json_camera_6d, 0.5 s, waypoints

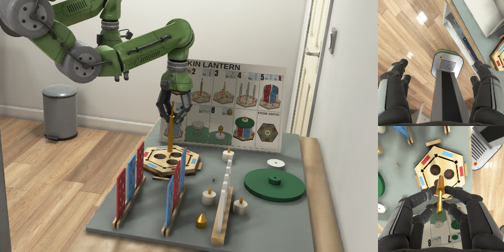R -44 -27 1383, -7 92 37, -93 -20 32, 10, tips 18 -13 146, 18 13 145, -18 6 146, -18 -5 146. L -277 -190 1591, -7 93 37, 65 32 -68, 126, tips 18 74 147, 18 -74 147, -18 -74 147, -18 74 147. Base. Camera 657, 7 -93 -37
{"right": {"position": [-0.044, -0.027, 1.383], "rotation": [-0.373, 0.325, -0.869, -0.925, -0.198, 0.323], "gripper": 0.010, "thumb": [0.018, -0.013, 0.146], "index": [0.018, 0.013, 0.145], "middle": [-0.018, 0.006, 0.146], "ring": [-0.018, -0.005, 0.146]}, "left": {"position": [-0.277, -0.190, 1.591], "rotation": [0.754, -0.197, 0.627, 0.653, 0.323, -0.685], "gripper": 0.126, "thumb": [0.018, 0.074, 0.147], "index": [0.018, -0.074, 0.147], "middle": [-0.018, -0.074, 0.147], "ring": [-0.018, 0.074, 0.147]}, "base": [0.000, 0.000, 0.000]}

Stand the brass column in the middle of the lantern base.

{"right": {"position": [-0.045, -0.024, 1.384], "rotation": [-0.374, 0.325, -0.869, -0.925, -0.198, 0.324], "gripper": 0.000, "thumb": [0.018, -0.001, 0.140], "index": [0.018, -0.006, 0.137], "middle": [-0.018, -0.013, 0.135], "ring": [-0.018, 0.015, 0.135]}, "left": {"position": [-0.278, -0.190, 1.591], "rotation": [0.754, -0.197, 0.627, 0.653, 0.323, -0.685], "gripper": 0.126, "thumb": [0.018, 0.074, 0.147], "index": [0.018, -0.074, 0.147], "middle": [-0.018, -0.074, 0.147], "ring": [-0.018, 0.074, 0.147]}, "base": [0.000, 0.000, 0.000]}
